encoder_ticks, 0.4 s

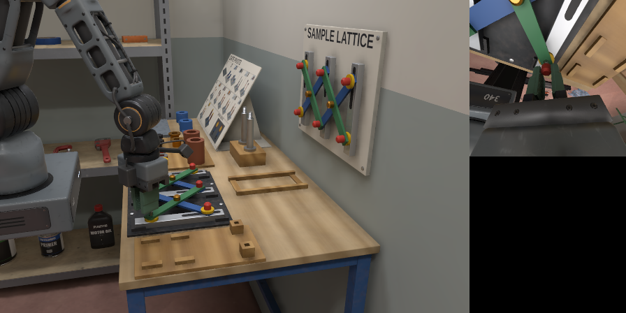R joints 29 16 136 0 28 -62, 332 -151 61, 0 0 -100, 54 -84 0, 15. Torso joints 476. Base. Camera 298 -921 440, 26 90 -34, 96 -28 0
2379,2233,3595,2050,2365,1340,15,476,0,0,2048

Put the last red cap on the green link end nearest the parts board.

2377,2250,3594,2050,2349,1341,0,476,0,0,2048
